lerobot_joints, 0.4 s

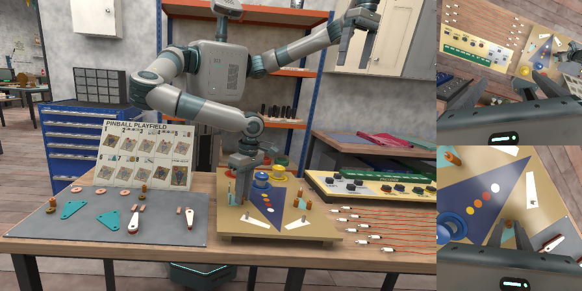R joints 71 34 -92 94 -107 79 47, 609 -181 61, 0 0 -100, 26 -97 0, 29. L joints 121 35 -97 83 -66 103 -131, 631 231 533, 0 0 -100, 0 -100 0, 128. Torso joints 832. Base. Camera 1130 -598 452, -82 48 -30, 48 87 7
{"right_j1.pos": 70.7, "right_j2.pos": 34.3, "right_j3.pos": -91.8, "right_j4.pos": 93.9, "right_j5.pos": -107.1, "right_j6.pos": 78.7, "right_j7.pos": 46.7, "right_grip.pos": 23, "left_j1.pos": 120.6, "left_j2.pos": 34.9, "left_j3.pos": -97.5, "left_j4.pos": 83.3, "left_j5.pos": -66.3, "left_j6.pos": 102.9, "left_j7.pos": -130.6, "left_grip.pos": 100, "t1.pos": 832.5, "forward.pos": 0.0, "left.pos": 0.0, "turn_left.pos": 0.0}

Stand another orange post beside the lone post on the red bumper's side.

{"right_j1.pos": 71.5, "right_j2.pos": 34.7, "right_j3.pos": -91.5, "right_j4.pos": 94.9, "right_j5.pos": -106.5, "right_j6.pos": 79.6, "right_j7.pos": 47.1, "right_grip.pos": 23, "left_j1.pos": 120.6, "left_j2.pos": 34.9, "left_j3.pos": -97.5, "left_j4.pos": 83.3, "left_j5.pos": -66.3, "left_j6.pos": 102.9, "left_j7.pos": -130.5, "left_grip.pos": 100, "t1.pos": 832.5, "forward.pos": 0.1, "left.pos": 0.1, "turn_left.pos": 0.0}
